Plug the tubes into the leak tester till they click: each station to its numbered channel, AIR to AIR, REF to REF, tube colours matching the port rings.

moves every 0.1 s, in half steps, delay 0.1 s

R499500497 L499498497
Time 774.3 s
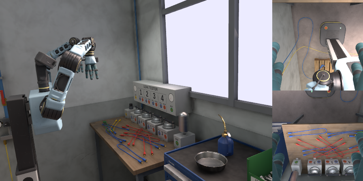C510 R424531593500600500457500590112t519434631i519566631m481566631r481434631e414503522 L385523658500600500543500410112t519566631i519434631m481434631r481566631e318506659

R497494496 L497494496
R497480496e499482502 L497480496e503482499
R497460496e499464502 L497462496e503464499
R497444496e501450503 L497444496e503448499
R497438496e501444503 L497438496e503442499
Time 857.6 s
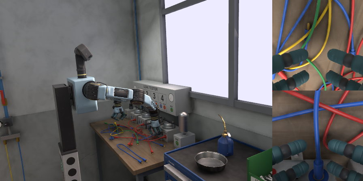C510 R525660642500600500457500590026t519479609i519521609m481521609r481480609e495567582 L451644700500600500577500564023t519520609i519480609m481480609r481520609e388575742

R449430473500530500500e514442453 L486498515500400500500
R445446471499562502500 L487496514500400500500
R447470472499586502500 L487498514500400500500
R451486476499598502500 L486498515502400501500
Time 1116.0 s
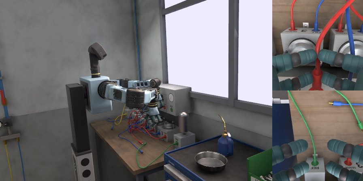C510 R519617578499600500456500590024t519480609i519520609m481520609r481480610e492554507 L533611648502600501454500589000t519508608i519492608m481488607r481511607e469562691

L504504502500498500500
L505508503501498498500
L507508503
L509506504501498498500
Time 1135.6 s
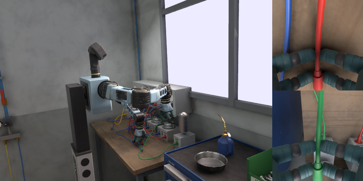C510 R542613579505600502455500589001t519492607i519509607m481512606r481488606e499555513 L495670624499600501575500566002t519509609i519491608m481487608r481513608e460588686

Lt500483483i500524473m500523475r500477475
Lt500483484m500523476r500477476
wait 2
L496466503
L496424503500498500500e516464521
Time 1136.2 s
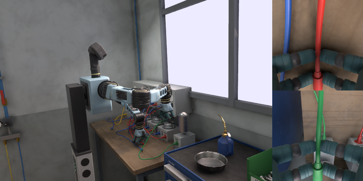C510 R542613579505600502455500589001t519492607i519509607m481512606r481488606e499555513 L495670624499600501575500566001t519508607i519491607m481489607r481512607e460588686

L498378499500492500500
L498350495500486500500
L498334490500478500500
L498324486498472499500
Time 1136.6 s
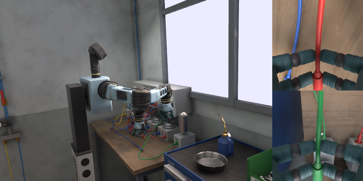C510 R542613579505600502455500589001t519492607i519509607m481512606r481488606e499555513 L495653624499600501572500570001t519508607i519491607m481489607r481512607e463582691

L499322484498468499500
L497322488498464499500
L493326510499462497500e515432514
L486334538499460497500e504436533
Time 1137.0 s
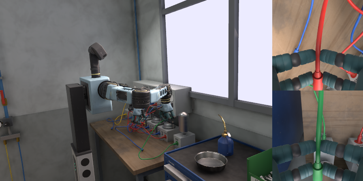C510 R542613579505600502455500589001t519492607i519509607m481512606r481488606e499555513 L495626622500600499559500581001t519508607i519491607m481489607r481512607e466573693

L477358580499456497500e484436570
L468386616498454499500e461432603
L463414644498452499500e437440625
Re502498501 L458430660500452500500e418458627
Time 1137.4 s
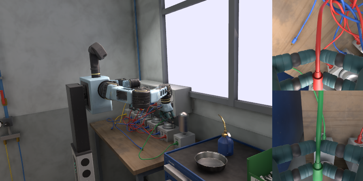C510 R542613579505600502455500589001t519492607i519509607m481512606r481488606e499555513 L493604633503600499539500592001t519508607i519491607m481489607r481512607e464563702

L457442666501452498500e397474626
L458448669501452498500e385480613
L464462671501452498500e371488606
L469476674501452498500e365492590
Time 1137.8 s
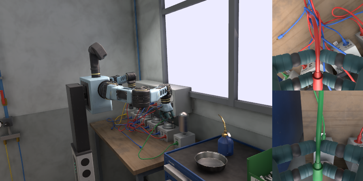C510 R542613579505600502454500589001t519492607i519509607m481512606r481488606e499555513 L487595659505600499514501599001t519508607i519491607m481489607r481512607e450557722

L477496676501452498500e361498575
L485514677503454499500e367502558
L495532675503456499500e377504543
L499544675503458499500
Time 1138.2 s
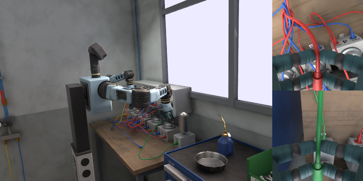C510 R542613579505600502455500589001t519492607i519509607m481512606r481488606e499555512 L484595685506600499489501599001t519508607i519491607m481489607r481512607e428557735

L503550673503460499500
L506554672504464497500
L512556664504468497500
L520558652504474497500
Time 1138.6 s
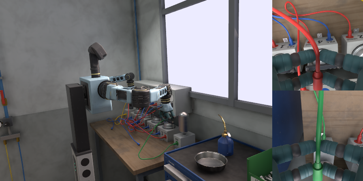C510 R542613579505600502455500589001t519492607i519509607m481512606r481488606e499555512 L485603712506600501469501595001t519508607i519491607m481489607r481512607e413558739

L534556623503480499500
L542552592503488499500
L536538555
hold
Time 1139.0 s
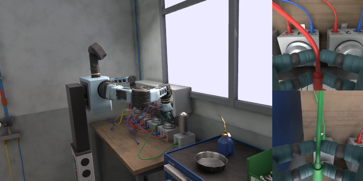C510 R542613579505600502455500589001t519492607i519509607m481512606r481488606e499555513 L491611730506600502459501591001t519508607i519491607m481489607r481512607e411560739

L508508511
hold
hold
hold
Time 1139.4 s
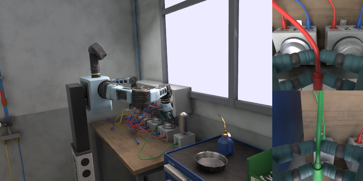C510 R542613579505600502455500589001t519492607i519509607m481512606r481488606e499555512 L493613732507600503458500591001t519508607i519491607m481489607r481512607e412561739

hold
L504498502501500498500
L509496504502498496500
L513496506
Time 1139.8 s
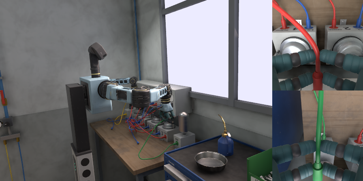C510 R542613579505600502455500589001t519492607i519509607m481512606r481488606e499555513 L493613733507600503458500591001t519508607i519491607m481489607r481512607e413561739

L516498508
L516498508
L518498509
L517498511
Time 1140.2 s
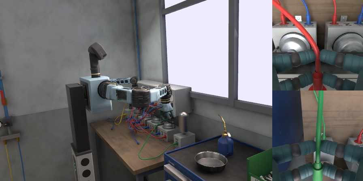C510 R542613579505600502455500589001t519492607i519509607m481512606r481488606e499555513 L496613734508600504458500591001t519508607i519491607m481489607r481512607e415561739

L517498511
L521500512
L521500512
L523500513
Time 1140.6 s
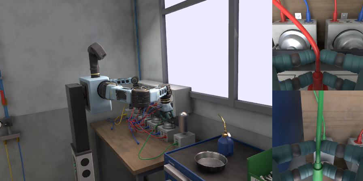C510 R542612579505600502455500589001t519492607i519509607m481512606r481488606e499555513 L498613735508600504458500591001t519508607i519491607m481489607r481512607e417562738

L526500515
hold
L521500512
hold
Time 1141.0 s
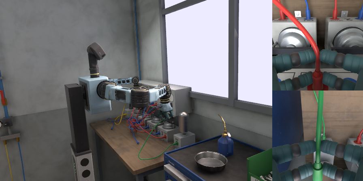C510 R541612579505600502454500589001t519492607i519509607m481512606r481488606e500555513 L499613735509600504458500591001t519508607i519491607m481489607r481512607e419562738

L517500511499500502500
hold
hold
R483500525
R459498549
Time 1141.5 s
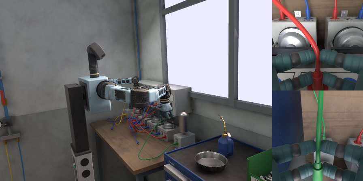C510 R541612579505600502455500589001t519492607i519509607m481512606r481488606e500555513 L499613735509600504458500591001t519508607i519491607m481489607r481512607e419562738

R439494584
R433492614
R438490637
R448488648
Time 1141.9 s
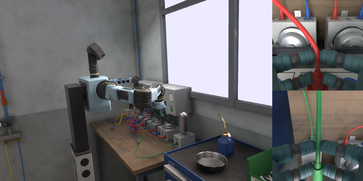C510 R531611591505600502455501589001t519492607i519509607m481512606r481488606e504556517 L499613735509600504458500591001t519508607i519491607m481489607r481512607e419562738

R478490651502502501500
R513492648e570510630
R562502628503502499500e554502617
R597512603e539502603
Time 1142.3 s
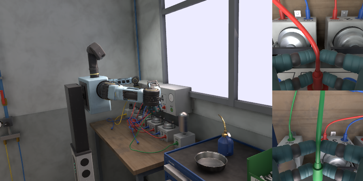C510 R527609613505600502455500589001t519492607i519509607m481512606r481488606e516559534 L499613735509599504458500591001t519508607i519491607m481489607r481512607e419562738

R611526574
R603534554
R573532533
R545522517
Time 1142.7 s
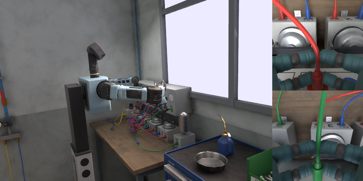C510 R541612625505600503456500590001t519492607i519509607m481512606r481488606e521560549 L499613735509599504458500591001t519508607i519491607m481489607r481512607e419562738

hold
hold
hold
hold
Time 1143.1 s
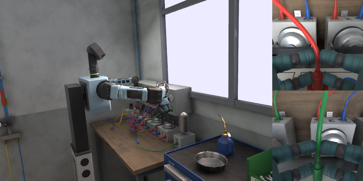C510 R544614626506600503456500590001t519492607i519509607m481512606r481488606e522561552 L499613735509599504458500591001t519508607i519491607m481489607r481512607e419562738

hold
hold
R509504504
R513506504
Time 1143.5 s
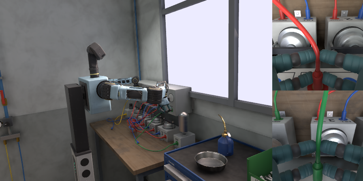C510 R544614626506600503456500590001t519492607i519509607m481512606r481488606e522561552 L499613735509599504458500591001t519508607i519491607m481489607r481512607e419562738

R515508505
R515508505
R513506504
hold
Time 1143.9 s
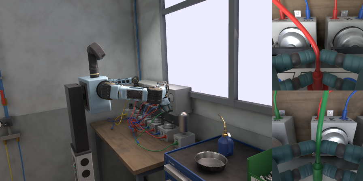C510 R545614627506600503456500590001t519492607i519509607m481512606r481488606e522561552 L499613735509599504458500591001t519508607i519491607m481489607r481512607e419562738

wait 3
R507502503
R508500506
R508496506
R508496506
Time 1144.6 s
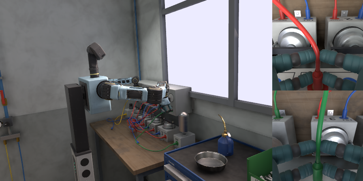C510 R546614627506600503456500590001t519492607i519509607m481512606r481488606e522561552 L499613735509599504458500591001t519508607i519491607m481489607r481512607e419562738

R512498508
R517500511
R523502513
R525502512
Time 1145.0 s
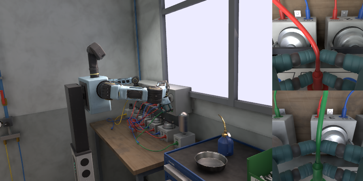C510 R546613627506600503456500590001t519492607i519509607m481512606r481488606e522561553 L499613735509599504458500591001t519508607i519491607m481489607r481512607e419562738

R525504512
R527504513
R530504512
R531504513
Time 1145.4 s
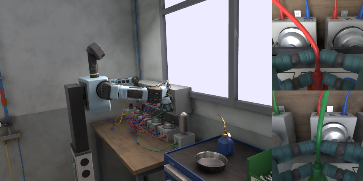C510 R549613629506600503456500590001t519492607i519509607m481512606r481488606e522561555 L499613735509599504458500591001t519508607i519491607m481489607r481512607e419562738

R531504513500500500500
R535504515
hold
hold
